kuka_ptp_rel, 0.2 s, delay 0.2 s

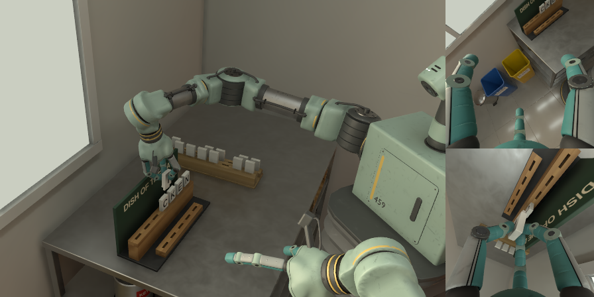R joints 100 55 -99 75 145 -136 121, 487 -465 227, -26 -11 -96, 62 -78 -8, 9, tips 0 -19 147, 8 6 145, -7 6 146. L joints 73 41 -44 119 -118 92 -108, 491 70 363, 30 -70 -64, -90 -44 5, 142, tips 0 82 147, 71 -41 147, -71 -41 147. Torso joints 451. Base. Camera 840 519 991, -40 -74 -54, -90 44 6

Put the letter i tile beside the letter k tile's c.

R: PTP_REL {A1 -6.12, A2 -1.08, A3 5.57, A4 -3.18, A5 -5.09, A6 1.41, A7 -2.89}
R: GRIP(0.0)
L: PTP_REL {A1 -0.45, A2 0.13, A3 -0.01, A4 0.29, A5 -0.17, A6 -0.27, A7 0.06}
SET_torso({t1 3.1})
